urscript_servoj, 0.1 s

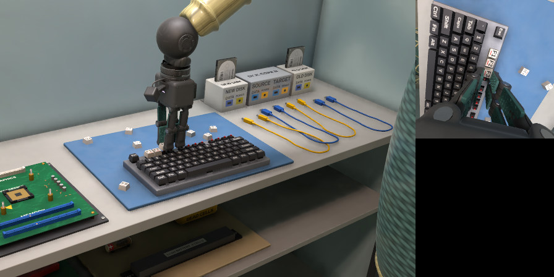R joints 119 12 50 104 -65 -54 -5, 678 72 60, 0 0 -100, 98 -20 0, 15. Torso joints 584. Base. Camera -138 889 616, 59 -68 -43, -73 -68 8
servoj([2.0769, 0.2040, 0.8716, 1.8099, -1.1301, -0.9444, -0.0888])
rq_move(220)
set_torso([0.584])
set_base([0.000, 0.000, 0.0000])

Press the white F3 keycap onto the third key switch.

servoj([2.0659, 0.2002, 0.8645, 1.8080, -1.1402, -0.9331, -0.0837])
rq_move(237)
